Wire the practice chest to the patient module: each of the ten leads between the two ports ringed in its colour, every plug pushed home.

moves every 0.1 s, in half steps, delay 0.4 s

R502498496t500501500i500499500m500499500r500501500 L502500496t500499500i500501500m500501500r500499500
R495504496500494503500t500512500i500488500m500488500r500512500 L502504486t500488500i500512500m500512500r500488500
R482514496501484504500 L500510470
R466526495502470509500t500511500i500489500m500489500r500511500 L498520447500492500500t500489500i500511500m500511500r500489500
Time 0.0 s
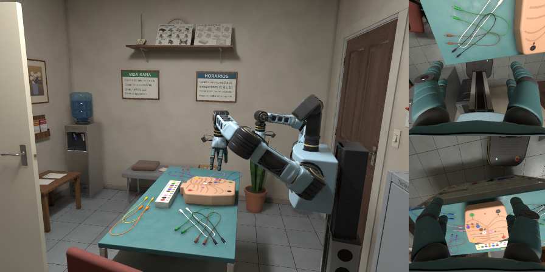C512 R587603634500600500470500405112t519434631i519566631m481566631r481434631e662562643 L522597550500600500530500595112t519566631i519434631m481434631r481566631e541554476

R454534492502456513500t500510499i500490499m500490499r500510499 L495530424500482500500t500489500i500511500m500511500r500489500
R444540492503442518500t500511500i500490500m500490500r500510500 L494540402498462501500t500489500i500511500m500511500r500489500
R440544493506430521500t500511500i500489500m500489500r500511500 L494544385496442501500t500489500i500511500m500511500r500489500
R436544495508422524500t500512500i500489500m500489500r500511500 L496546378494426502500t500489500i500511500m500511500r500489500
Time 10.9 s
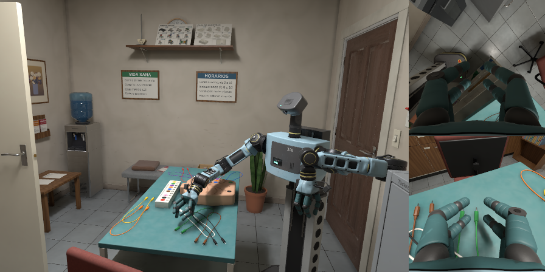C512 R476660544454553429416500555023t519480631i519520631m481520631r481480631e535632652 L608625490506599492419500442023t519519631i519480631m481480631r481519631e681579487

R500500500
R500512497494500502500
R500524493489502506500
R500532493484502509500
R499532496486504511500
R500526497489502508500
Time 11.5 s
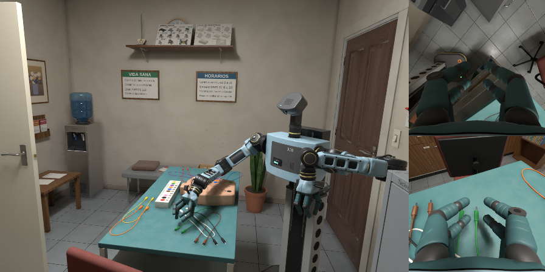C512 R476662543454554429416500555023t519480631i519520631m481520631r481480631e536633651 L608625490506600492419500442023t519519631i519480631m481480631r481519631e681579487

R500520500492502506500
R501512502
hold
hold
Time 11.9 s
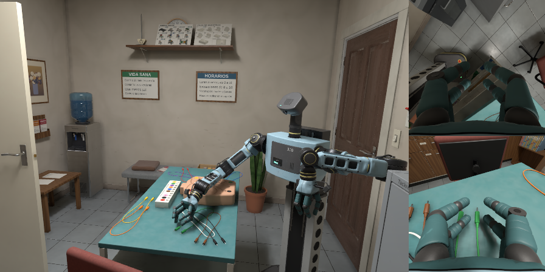C512 R476666542451546426417500556023t519480631i519520631m481520631r481480631e539637650 L608625490506600492419500442023t519519631i519480631m481480631r481519631e681579487

hold
R501500502
R501504502
R501506502
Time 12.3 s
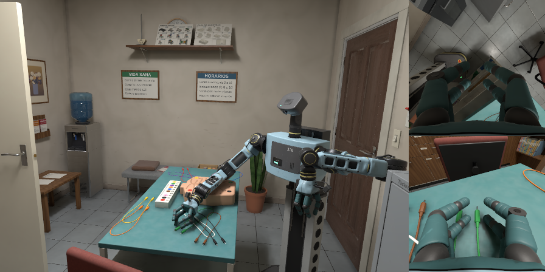C512 R476669541449542425417500556023t519480631i519520631m481520631r481480631e541639650 L608625490506600492419500442023t519519631i519480631m481480631r481519631e681579487

R501506502
R501506502
R501508502
R501508502
R501508502
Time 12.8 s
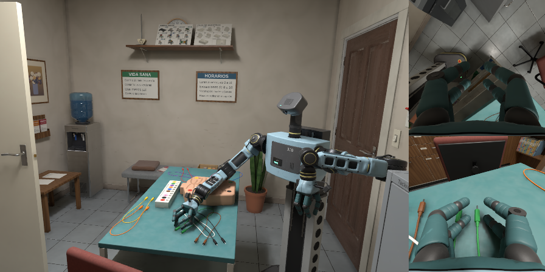C512 R476670541449542425417500556023t519480631i519520631m481520631r481480631e541639649 L608626490506600492419500442023t519519631i519480631m481480631r481519631e681579487

R501506502
R501498502
hold
hold
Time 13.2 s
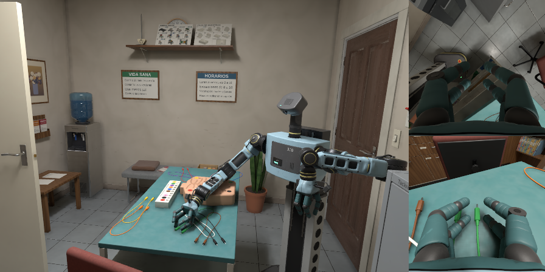C512 R475671541449542425417500556023t519480631i519520631m481520631r481480631e542640649 L608625490506600492419500442023t519519631i519480631m481480631r481519631e681579487

Rm500500499r500500499
hold
hold
Rt500505500i500494500m500496500r500504500
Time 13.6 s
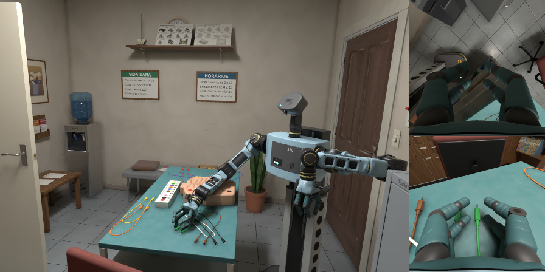C512 R476671541449542425417500556023t519480631i519520631m481520631r481480631e542640649 L608626490506600492419500442023t519519631i519480631m481480631r481519631e681579487

hold
Rt500505500i500494500
Rt500505500i500494499m500496500r500504500
Rt500505500i500494500m500496500r500504500
Rt500505500i500494500m500496500r500504500
Rt500505500i500495500m500496500r500504500
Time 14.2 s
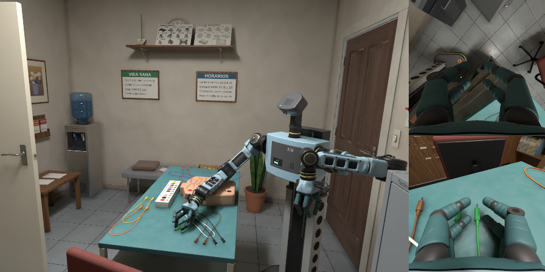C512 R476671541449542425417500556017t519484631i519516631m481517631r481483631e542640649 L608625490506600492419500442023t519519631i519480631m481480631r481519631e681579487

Rt500505500i500495500m500496500r500504500
Rt500505500i500496500m500501500r500499500
Rt500503499i500495498m500494498r500505498
Rt500512493i500480488m500479489r500521489
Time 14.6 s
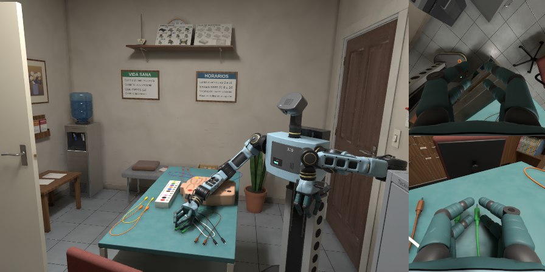C512 R476671541449542425417500556005t519489631i519510631m481513631r481487631e542640649 L608625490506600492419500442023t519519631i519480631m481480631r481519631e681579487

Rt500509494i500483490m500482492r500518492
Rt500502499i500494497m500494498r500507498
Rt500499500i500498499m500497499r500503499
Ri500499499
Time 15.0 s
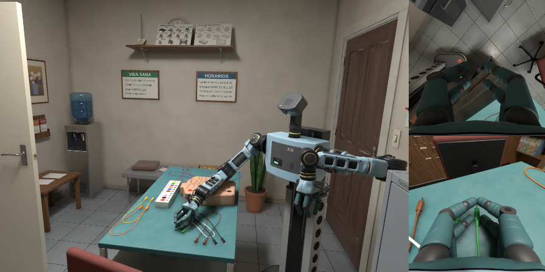C512 R476671541449542425417500556000t519493631i519507632m481513631r481487631e542640649 L608625490506600492419500442023t519519631i519480631m481480631r481519631e681579487

hold
Rt500493500i500509500m500493498r500507498
Rt500490501i500512501m500484492r500516492
hold
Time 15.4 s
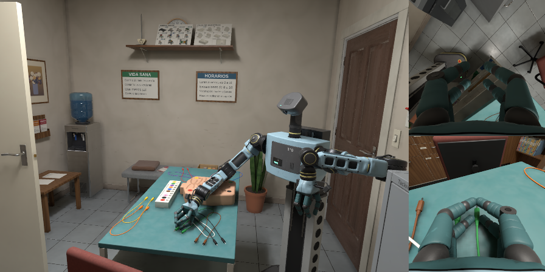C512 R476671541449542425417500556000t519493631i519505630m481512631r481488631e542640649 L608625490506600492419500442023t519519631i519480631m481480631r481519631e681579487

hold
Rt500499500i500502500
hold
hold
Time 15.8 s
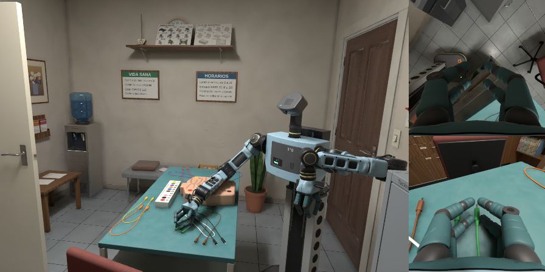C512 R476671541449542425417500556008t519487631i519511630m481512631r481489631e542640649 L608625490506600492419500442023t519519631i519480631m481480631r481519631e681579487

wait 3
R501480504499500498500
R500460507499502496500
R495430516495508486500
R492410529490514473500
R488388544485522459500e477472530
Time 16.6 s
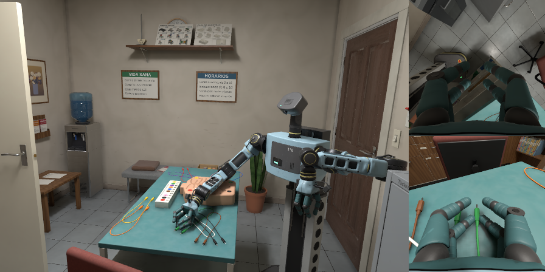C512 R476671541449542425417500556018t519483631i519517631m481511630r481489630e542640649 L608626490506600492419500442023t519519631i519480631m481480631r481519631e681579487

R483374558480528450500e474466532
R479368573477534440500
R476374585477538435500
R477392600474542432500
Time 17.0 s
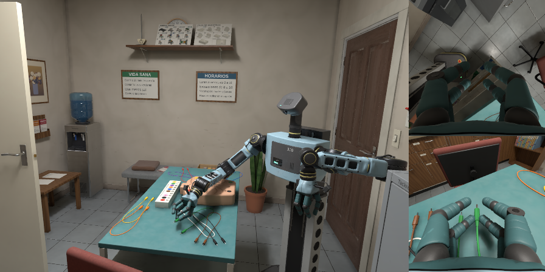C512 R475661544449544426420508560018t519483631i519517631m481511630r481489630e540638652 L608626490506600492419500442023t519519631i519480631m481480631r481519631e681579487

R475410614476544431500
R474438626477548432500e493474548
R474460632478550434500e499476553
R474482636478552434500
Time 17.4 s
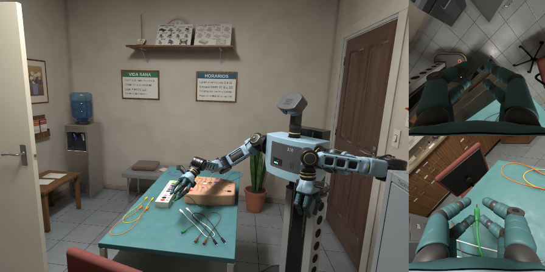C512 R471639556452552429441541570018t519483631i519517631m481511630r481489630e536632658 L608625490506600492419500442023t519519631i519480631m481480631r481519631e681579487

R477496637479554436500
R480506637481556434500
R480508634483558438500
R480504634483560440500e515536476
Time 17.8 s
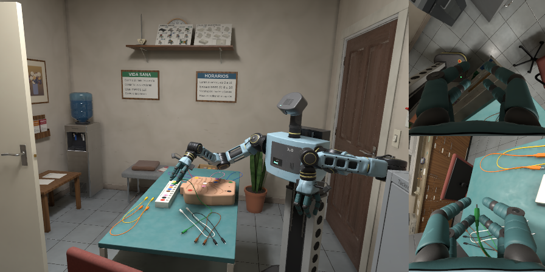C512 R466627580456562435491569572018t519483631i519517631m481511630r481489630e535628666 L608625490506600492419500442023t519519631i519480631m481480631r481519631e681579487

R482504636484564442500e510566403
R487510637486566441500e498564354
R490514634487566440500e482524356
R495514614491558447500e475492389
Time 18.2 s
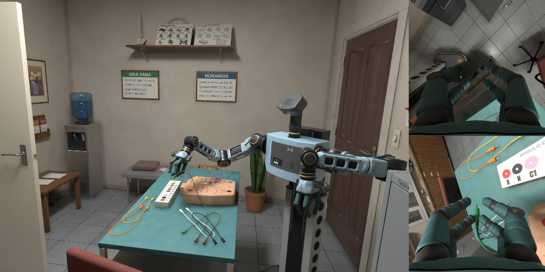C512 R463627604461571441541571557018t519483631i519517631m481511630r481489630e538626675 L608625491506600492419500442023t519519631i519480631m481480631r481519631e681579487

R499512573494538465500e481484437
hold
hold
hold
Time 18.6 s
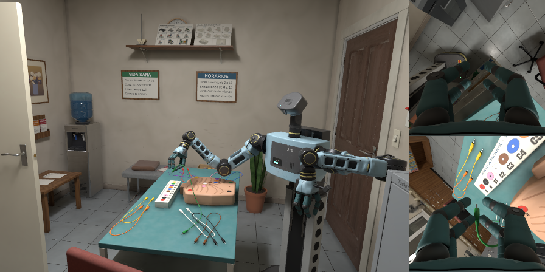C512 R460628628465577447580554526018t519483631i519517631m481511630r481489630e538635656 L608626490506599492419500442023t519519631i519480631m481480631r481519631e681579487

hold
R501498502
R501498504
R499498518503500500500
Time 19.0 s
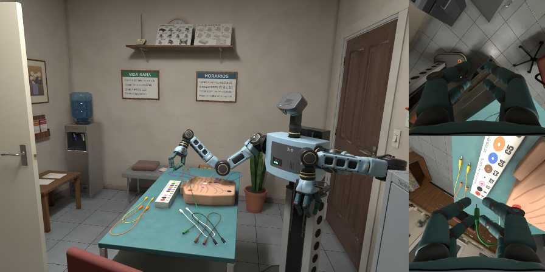C512 R460629635467580450588545515018t519483631i519517631m481511630r481489630e536633649 L608625491506599492419500442023t519519631i519480631m481480631r481519631e681579487

R496498531504496502500
R491496539513484508500
R489494538524470515500
R486490538536456521500
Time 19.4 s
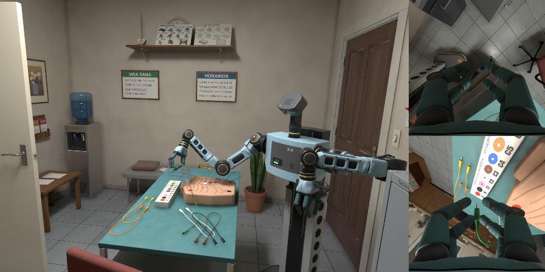C512 R460629635467580450588545515018t519483631i519517631m481511630r481489630e536633649 L608625490506599492419500442023t519519631i519480631m481480631r481519631e681579487

R486490535542446523500
R487490532547440523500
R488492531547438520500
R489492528546436518500e489458553
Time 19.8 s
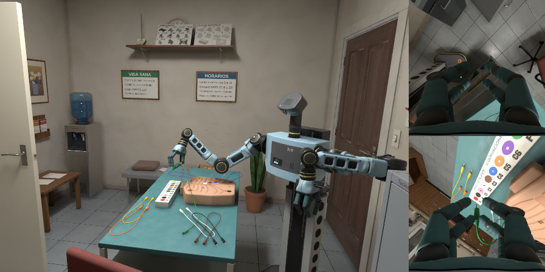C512 R458629641468583455583548530018t519483631i519517631m481511630r481489630e534631653 L608625491506599492419500442023t519519631i519480631m481480631r481519631e681579487

R488492524545434517500e493452565
R490496523544432512500e495442571
R491500522543430511500e496444558
R494502519542430506500e493452535
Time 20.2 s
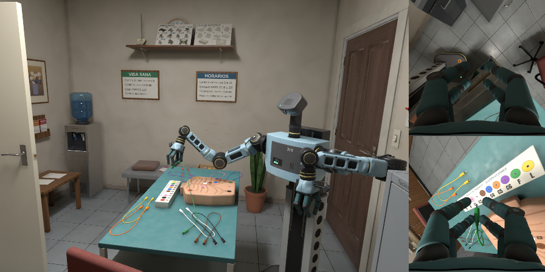C512 R455628647472591468558543570018t519483631i519517631m481511630r481489630e532625661 L608625491506599492419500442023t519519631i519480631m481480631r481519631e681579487

R495504516541430505500
R496506515541430502500
R496508515540428497500
R498512514539428496500
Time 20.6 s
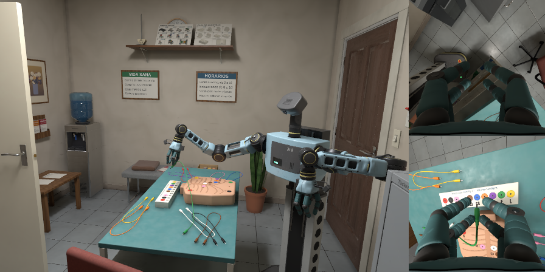C512 R453627651475595483519522596018t519483631i519517631m481511630r481489630e531616672 L608625491506599492419500442023t519519631i519480631m481480631r481519631e681579487

R501516514538428491500
R502522513537428490500
R503526510536428485500
R504530509537428483500
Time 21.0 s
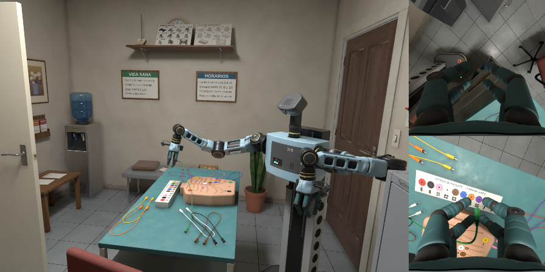C512 R452629654480598498476497597018t519483631i519517631m481511630r481489630e529610674 L608625491506599492419500442023t519519631i519480631m481480631r481519631e681579487

R506534505536428481500
R509538506535430477500
R511540504532430473500
R511542504531432472500
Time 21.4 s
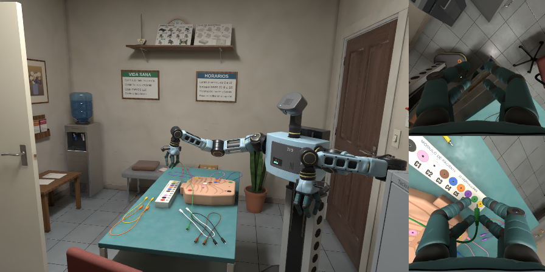C512 R452633657484598511440481578018t519483631i519517631m481511630r481489630e528608673 L608625491506599492419500442023t519519631i519480631m481480631r481519631e681579487

R510542507530434470500
R510544507527440470500
R509542506523446470500
R508544504516460478500
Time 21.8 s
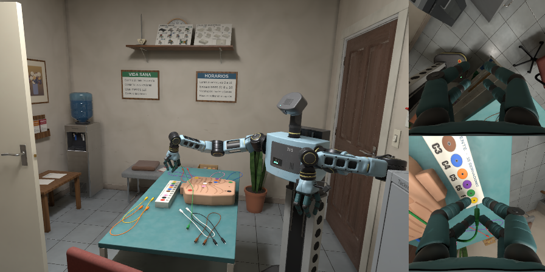C512 R453640658490595528408480534018t519483631i519517631m481511630r481489630e527608671 L608625491506599492419500442023t519519631i519480631m481480631r481519631e681579487

R507546502511474484500
R507544502
R504534502
R503520500
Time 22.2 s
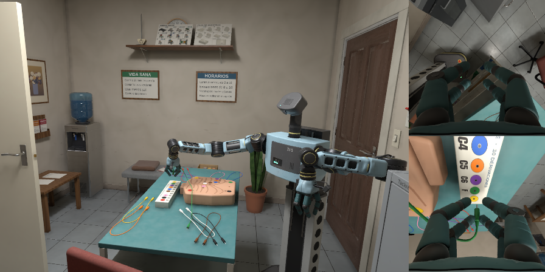C512 R454648660494591541400495497018t519483631i519517631m481511630r481489630e527609669 L608625491506599492419500442023t519519631i519480631m481480631r481519631e681579487

hold
hold
hold
hold
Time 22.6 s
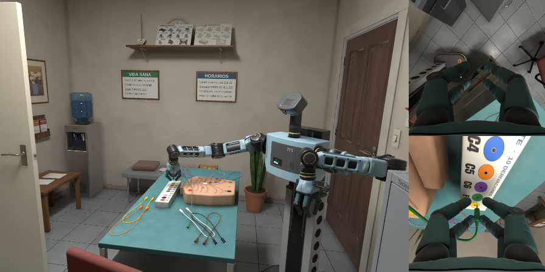C512 R455656660496590543401500489018t519483631i519517631m481511630r481489630e527611668 L608625491506599492419500442023t519519631i519480631m481480631r481519631e681579487

hold
R502500499
R502504496
R504508495497498500500
R504510495
R502510496
R502510499
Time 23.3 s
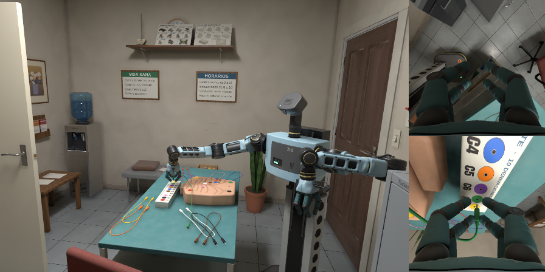C512 R455657660495590543401500489018t519483631i519517631m481511630r481489630e527611668 L608625491506599492419500442023t519519631i519480631m481480631r481519631e681579487

R501508502
R501506502
R503506500
R503506500
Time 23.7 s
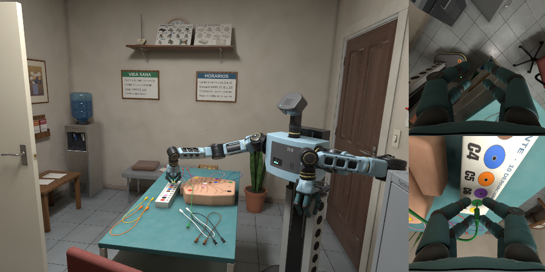C512 R455659659495591542401500488018t519483631i519517631m481511630r481489630e527612667 L608625491506599492419500442023t519519631i519480631m481480631r481519631e681579487

hold
hold
hold
R501504502
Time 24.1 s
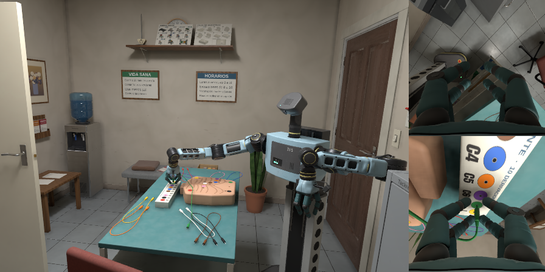C512 R455660659495591542401500488018t519483631i519517631m481511630r481489630e527613667 L608625491506599492419500442023t519519631i519480631m481480631r481519631e681579487

R501508502
R501510502498502501500
R501512502
R500514503
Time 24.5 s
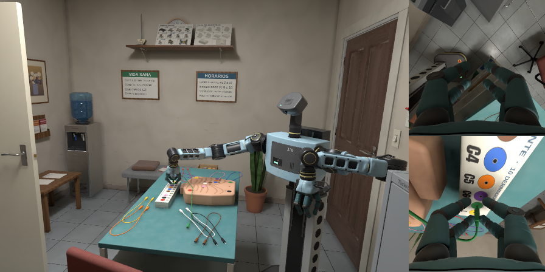C512 R455660659495590542401500488018t519483631i519517631m481511630r481489630e527613667 L608625490506599492419500442023t519519631i519480631m481480631r481519631e681579487

R500514503
hold
hold
hold
